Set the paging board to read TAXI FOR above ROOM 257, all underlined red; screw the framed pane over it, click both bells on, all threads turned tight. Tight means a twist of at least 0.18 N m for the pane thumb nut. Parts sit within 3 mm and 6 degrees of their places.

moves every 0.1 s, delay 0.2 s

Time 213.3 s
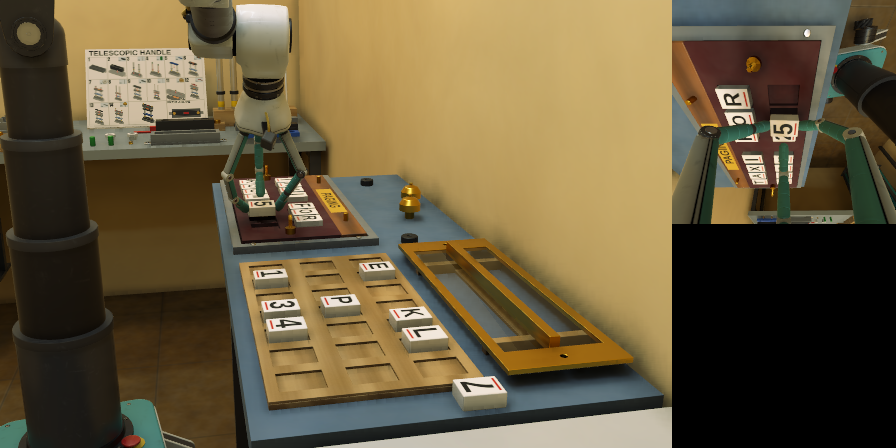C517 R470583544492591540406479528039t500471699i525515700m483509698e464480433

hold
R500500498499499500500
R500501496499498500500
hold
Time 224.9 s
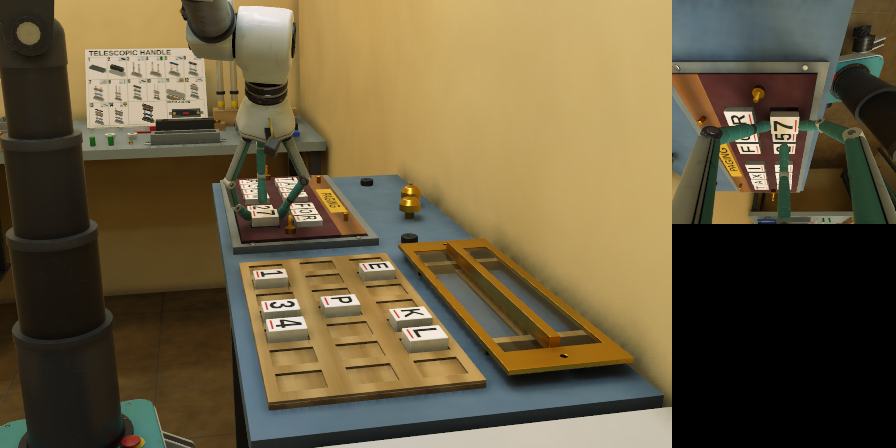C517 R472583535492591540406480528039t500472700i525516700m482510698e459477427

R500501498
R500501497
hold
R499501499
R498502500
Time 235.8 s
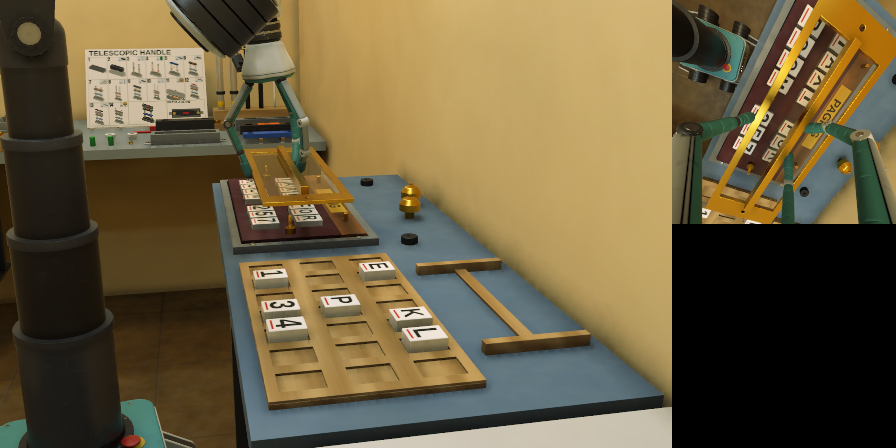C517 R477571557512599502597488519072t500445699i526525698m473524698e469505465

R492515509
R496510502
hold
hold
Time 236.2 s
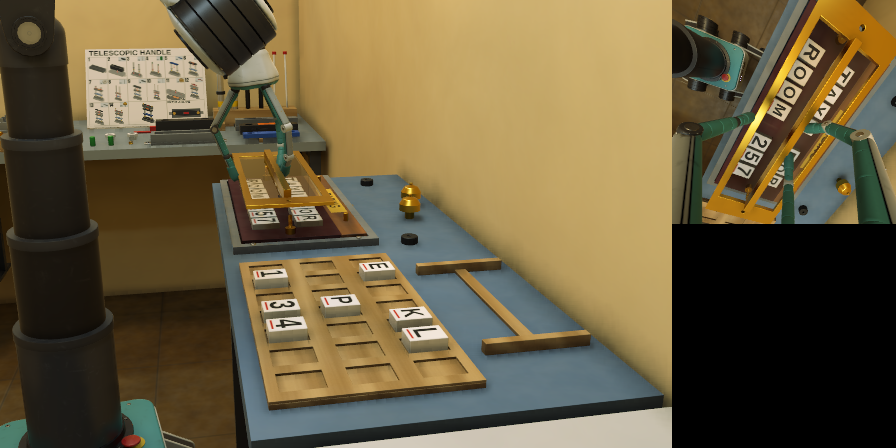C517 R471575565512599502597488519072t500445699i526525698m474524698e468510473

R499498501
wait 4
R500497501
hold
hold
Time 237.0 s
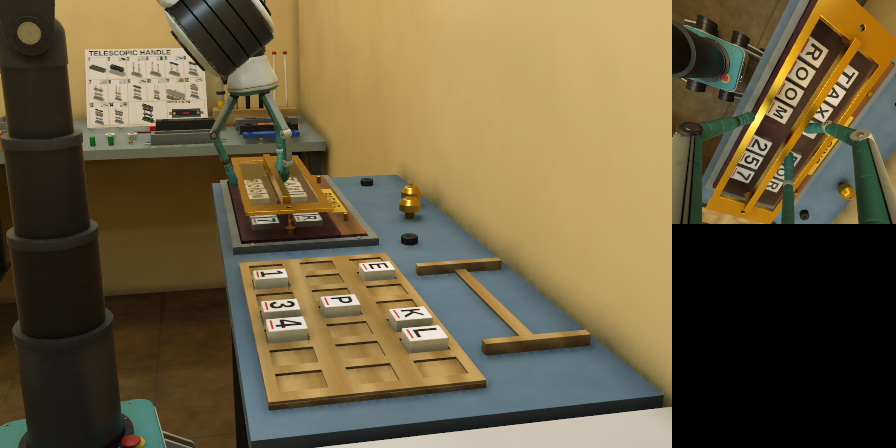C517 R471577565512599502597488519072t500445699i526525698m474524698e467510473

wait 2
R499501501499500499500
R499503502
R499506502
R499507502
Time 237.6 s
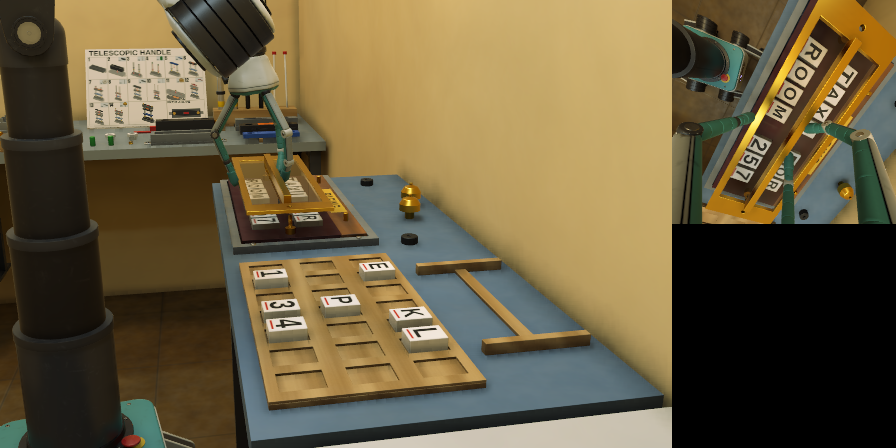C517 R471577565512599502597488519072t500445699i526525698m474524698e467510473

R499509501
R499511500
R498511500
R498509501
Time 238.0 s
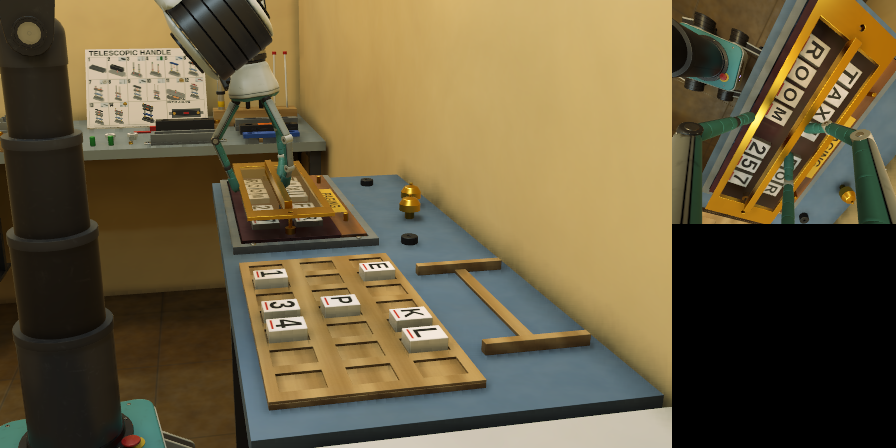C517 R471580565512599502597488519072t500445699i526525698m474524698e467511474

R498505501
hold
hold
hold
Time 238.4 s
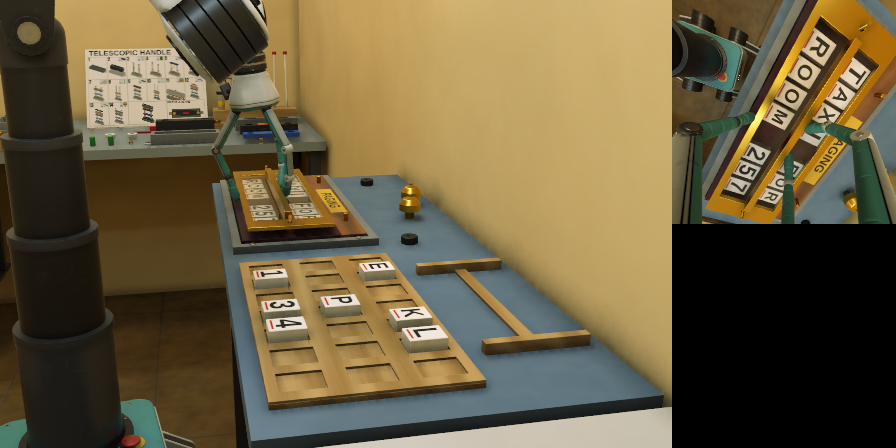C517 R471584565512599502597488519072t500445699i526525698m474524698e466512473

hold
hold
R498499500
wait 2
R499500500t500521499i492490498m508490498
Rt500512500i504496500m497496500
Rt500502501i517504502m484503502
Rt500499501i521506502m480506502
Ri520505501m480505501
Rt500499500i516501500m487501500
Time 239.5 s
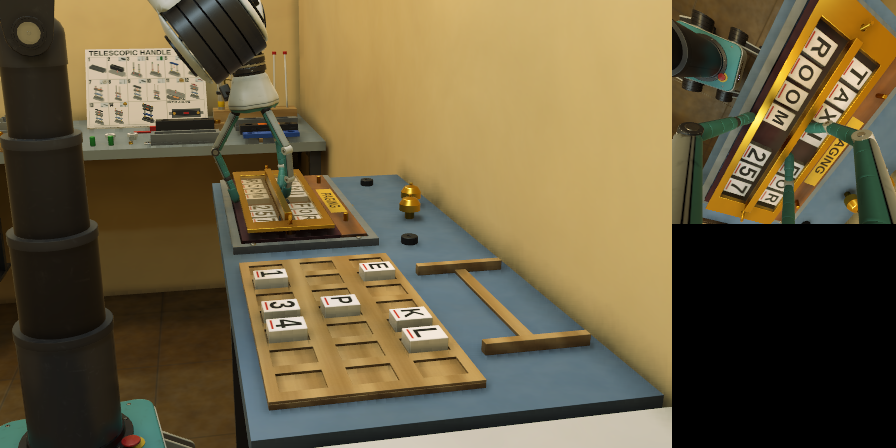C517 R471584565512599502597488519078t500445699i531527699m469526699e465512473

Ri511499499m496498499
Rt500501500i503497500
Rt500506500i490495500m508496500
Rt500510500i483492500m513493500
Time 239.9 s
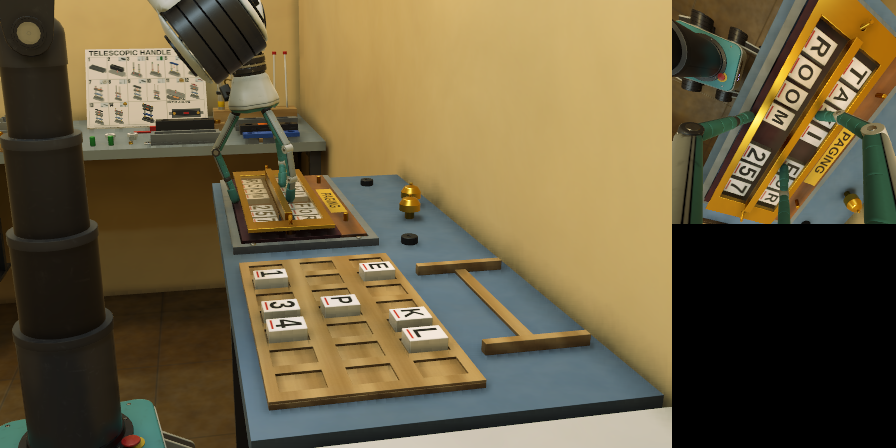C517 R471584565512599502597488519105t500443700i553530699m449529700e465512473

Rt500512499i482491499m514492499
Rt500508500i491495500m506496500
R499494500t500509500i495495500m503496500
R499484500t500507500i498496500m500497500
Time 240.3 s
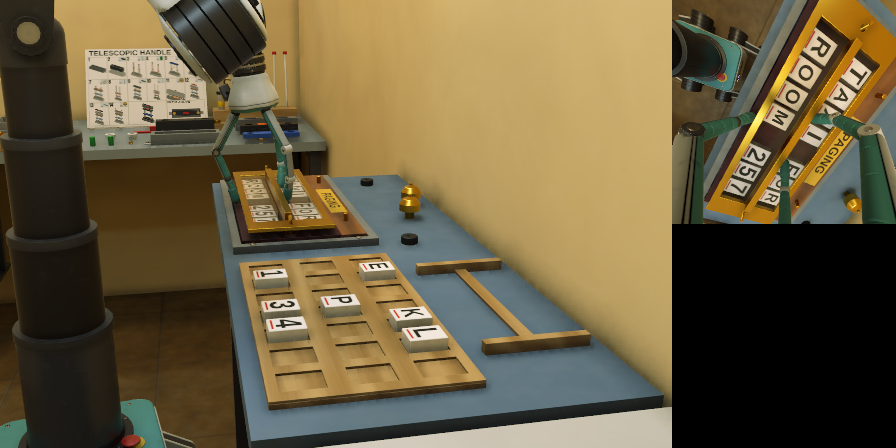C517 R471584565512599502597487519089t500445700i542526699m459526699e465512473

R506473496t500511499i493493499m505494499
R517464488500498501500t500514499i491491499m508492499e515480485
R531467477499497502500t500516499i490492499m510492499e518472474
R543480467499496503500t500514498i487492498m513492498e516467466
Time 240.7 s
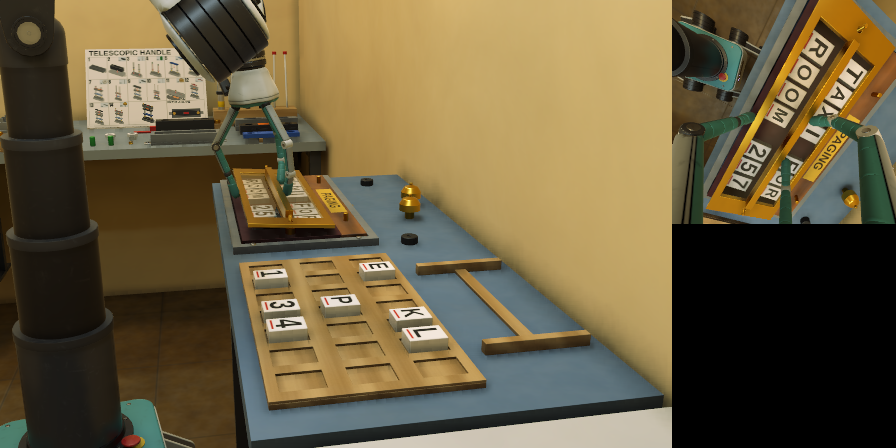C517 R471581565512599502597488519086t500445700i539525699m461525699e466511473

R550491462499496503500t500501501i500500501m500500501
R553497459499496503500t500502501i499499501m501499501
R554498459499496503500t500506502i499499502m502499502
R554498459499495503500t500511500m504498500
